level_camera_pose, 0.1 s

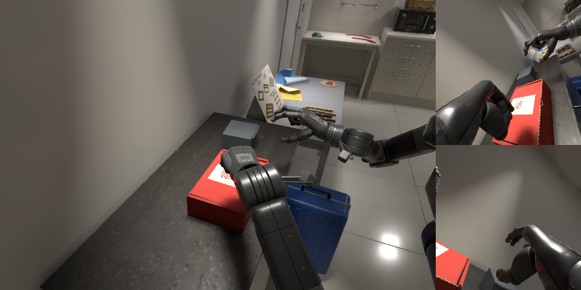R 199 418 752, -81 47 34, -42 -88 20, 60, tips 15 9 124, 24 84 125, 6 85 125, -10 40 66, -22 39 59. L 66 434 540, -6 88 47, 11 47 -87, 0, tips 21 -44 80, 17 -48 124, 7 -44 75, -10 -40 66, -22 -39 60. Base. Camera 587, 1 54 84, 100 -2 0
R550604438419547534458412520060t500500500i500500500m500500500r500500500l500500500 L517609385494588547511547413000t500500500i500500500m500500500r500500500l500500500 B500500500

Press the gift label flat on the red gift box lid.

R550604438419547534457412520060 L513603373494588547511547412000i500500501l500500499
